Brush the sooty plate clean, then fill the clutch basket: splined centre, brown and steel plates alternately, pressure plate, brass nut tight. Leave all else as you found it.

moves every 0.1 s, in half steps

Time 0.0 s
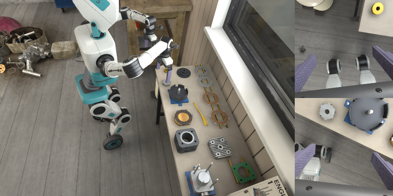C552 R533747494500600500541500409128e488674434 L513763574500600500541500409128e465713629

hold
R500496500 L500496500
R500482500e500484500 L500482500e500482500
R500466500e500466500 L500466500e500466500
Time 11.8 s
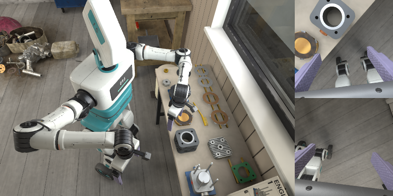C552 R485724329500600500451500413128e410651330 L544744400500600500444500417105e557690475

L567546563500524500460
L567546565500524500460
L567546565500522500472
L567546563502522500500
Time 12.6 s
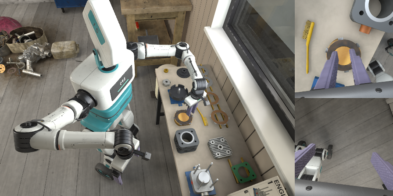C552 R485724329500600500451500413128e410651330 L575766430499600500418499443026e559701503

L567546565500522498500e493522542
L567546563500524500500e493520534
L566542561500524498500
L559540557502520498500
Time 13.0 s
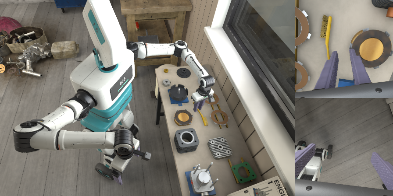C552 R485724329500600500451500413128e410651330 L590776444499600500409499459026e558705512

L551534548502516498500
L536524533500512500500
L523514522500508500500
L510506510
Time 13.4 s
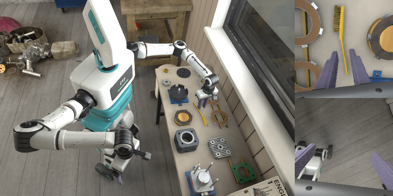C552 R485724329500600500451500413128e410651330 L599781452499600500405499468026e557707514

L503502503
hold
hold
L500514498
L499530496500496500500
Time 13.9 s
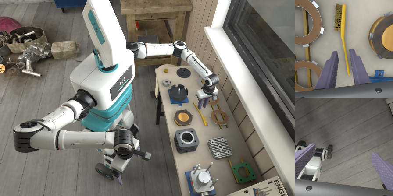C552 R485724329500600500451500413128e410651330 L599783452500600500405500468026e557708514

L499544496
L499550496
L500548498
L500542500
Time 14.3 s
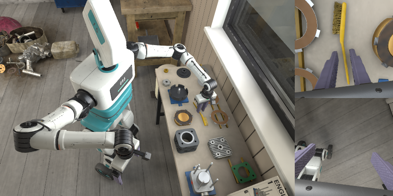C552 R485724329500600500451500413128e410651330 L599793452499600500406499466026e557712512

L502532500500498498500
L500522500
hold
hold
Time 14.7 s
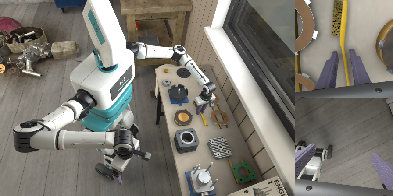C552 R485724329500600500451500413128e410651330 L599798452500600500406500465026e556714511

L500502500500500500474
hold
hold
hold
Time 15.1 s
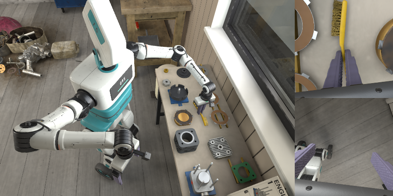C552 R485724329500600500451500413128e410651330 L599798452500600500406500465007e556715511

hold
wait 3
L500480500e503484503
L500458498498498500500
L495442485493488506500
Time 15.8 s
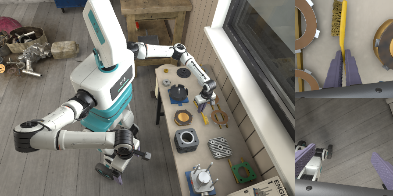C552 R485724329500600500451500413128e410651330 L599792451500600499407499464008e557712512

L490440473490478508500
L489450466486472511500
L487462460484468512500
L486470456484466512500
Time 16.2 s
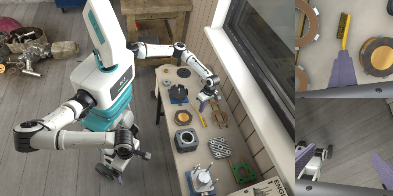C552 R485724329500600500451500413128e410651330 L596782443493599488418487445000e557710513

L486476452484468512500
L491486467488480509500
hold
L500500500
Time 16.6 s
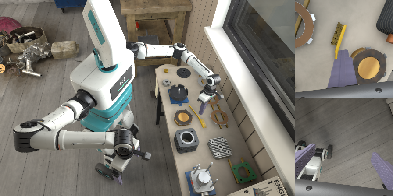C552 R485724329500600500451500413128e410651330 L594779438490597480426479436000e557710512

L500500500500500500526
L498500502502502500500
L497502507503506497500
L497504515509512494500
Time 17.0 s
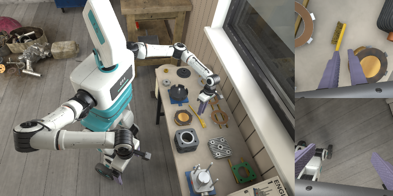C552 R485724329500600500451500413128e410651330 L594779439491598482424482438026e557710512

L496506521512516491500
L495506524514520491500
L495506526514522491500
L495504524514520491500
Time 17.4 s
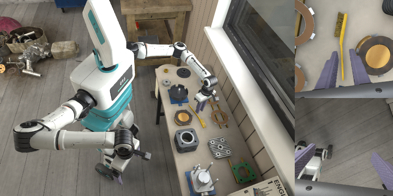C552 R485724329500600500451500413128e410651330 L593781444496600493414493449026e557709513

L496504519513516493500
L497504515509512494500
L498502509505508497500
L497500505504504499500
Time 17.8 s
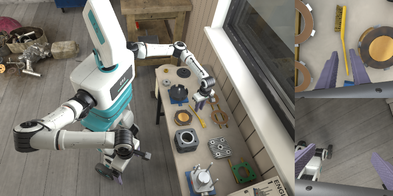C552 R485724329500600500451500413128e410651330 L592781447500600500410500456026e557708513

hold
L500500500
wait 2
L500510500
L500526500
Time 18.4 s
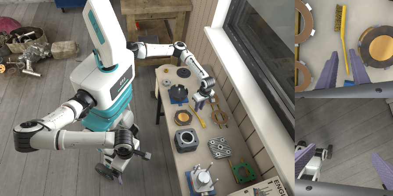C552 R485724329500600500451500413128e410651330 L592782447500600500410500456026e557709513

L500540500
L500548500
L500550500
L498548500
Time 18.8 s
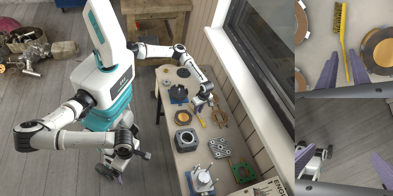C552 R485724329500600500451500413128e410651330 L592792447499600500410500456026e557713512

L500538500
L500524500
L500512500
hold
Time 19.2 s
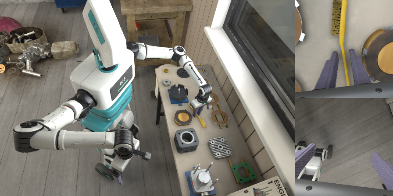C552 R485724329500600500451500413128e410651330 L592797447500600500410500456026e556715511

hold
L500500500500498500474
hold
hold
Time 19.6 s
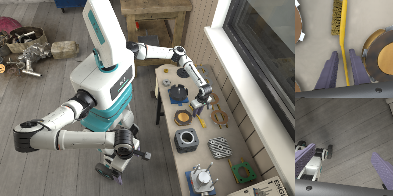C552 R485724329500600500451500413128e410651330 L592798447500600500411500455026e556715511

hold
hold
hold
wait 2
L500480498e503484503
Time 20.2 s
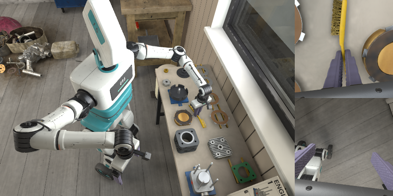C552 R485724329500600500451500413128e410651330 L592798447500600500411500455007e556715511

L498460498498498500500
L492452493493488504500
L485458489488478509500
L483468487484472510500
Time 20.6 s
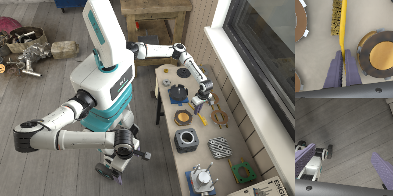C552 R485724329500600500451500413128e410651330 L591789446497600495415495448007e556712514

L483480485484470510500
L483486485484468512500
L483490485484468512500
L480492482482468510500
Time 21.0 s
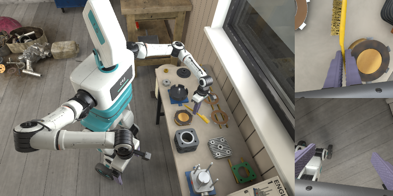C552 R485724329500600500451500413128e410651330 L587785442492598482430482431007e555712520

L478494482482470510500
L478494482484470510500
L479494480484470510500
L477494480482470512500
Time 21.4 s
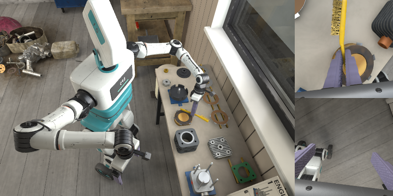C552 R485724329500600500451500413128e410651330 L582784438491594467450468420007e552714526

L478494482482470512500
L480494482484468510500e484496532
L480496482484468510500
L479494480482470510500
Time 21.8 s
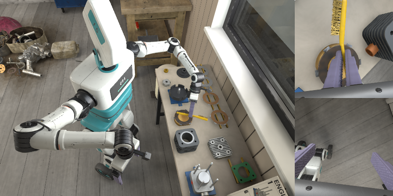C552 R485724329500600500451500413128e410651330 L577782434494588454473454415007e548714532

L480494482482470510500
L480494484484470510500
L478494482484470512500
L480494482482470512500
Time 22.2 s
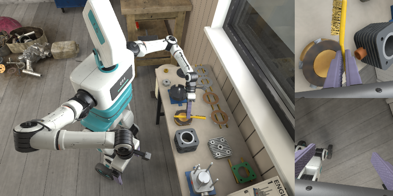C552 R485724329500600500451500413128e410651330 L573781430499581442497442419007e545715538

L480494484482470510500
L482494483484470510500
L482494483484468510500
L480494482484468510500
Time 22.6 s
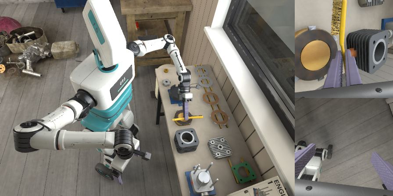C552 R485724329500600500451500413128e410651330 L569780427508573433520433429007e541715542

L478494484484470510500
L478496482484472510500
L478500482486474509500
L483512485490480508500
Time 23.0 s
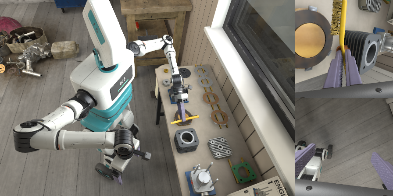C552 R485724329500600500451500413128e410651330 L564779423518566427539427444007e539719544

L492526493493488506500
L500528498
L500520500
L500510500
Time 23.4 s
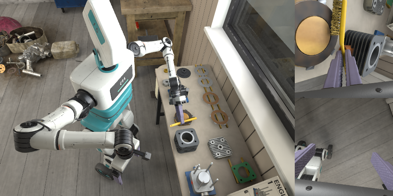C552 R485724329500600500451500413128e410651330 L563784422521564426543426448007e538723544

hold
hold
L519506510
L530506514
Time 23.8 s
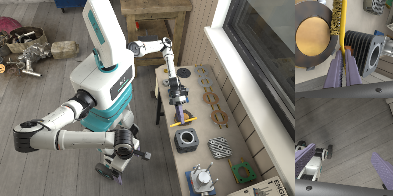C552 R485724329500600500451500413128e410651330 L564784422521564426542426448007e538722544

L485506495
L437506475e499526486
L458504478500498502500e503520485
L508504488
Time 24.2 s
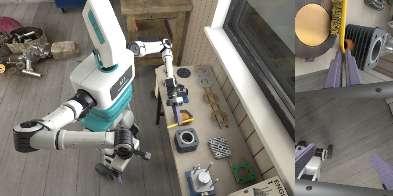C552 R484724329500600500451500413128e410651330 L558784420522564426543426448007e538725542

L534504497
L528504498
L478506484
L433504474
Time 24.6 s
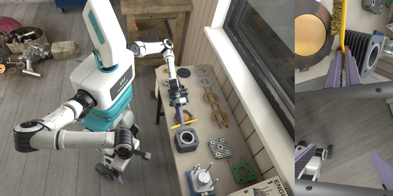C552 R485724329500600500451500413128e410651330 L561784417521564426542426448007e539725541

L453504483
L502504500
L526504509
L520504508
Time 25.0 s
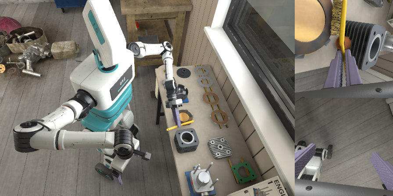C552 R485724329500600500451500413128e410651330 L558784416521564426543426448007e539727540

L470506492
L430504480
L452504488
L500504502
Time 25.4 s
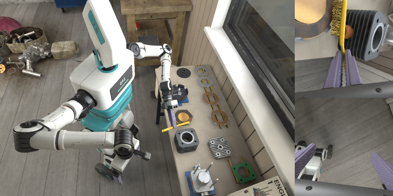C552 R484724329500600500451500413128e410651330 L550784414522564426543426448007e537732538

L525504511
L521504512e506478507
L471504500
L429504493
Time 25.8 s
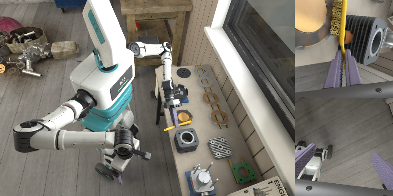C552 R485724329500600500451500413128e410651330 L551784415521564426542426448007e538730539

L451504500
L501502512
L529502520
L525504521
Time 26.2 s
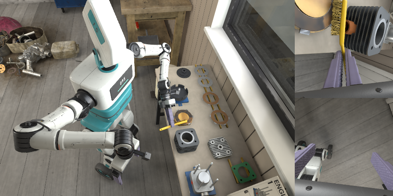C552 R485724329500600500451500413128e410651330 L546784416521564426543426448007e536730541

L473504506
L429504493
L455504499
L505502515
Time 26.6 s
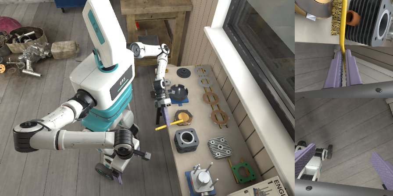C552 R484724329500600500451500413128e410651330 L540784417522564426543426448007e534733541

L534502523
L529502522
L477504505e498500502
L431504492
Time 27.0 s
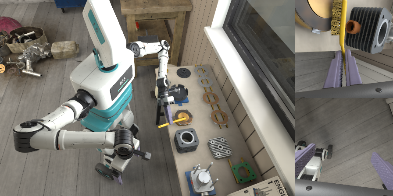C552 R485724329500600500451500413128e410651330 L543784420521564426542426448007e534729544

L455502501
L510502516
L542502524
L536504523
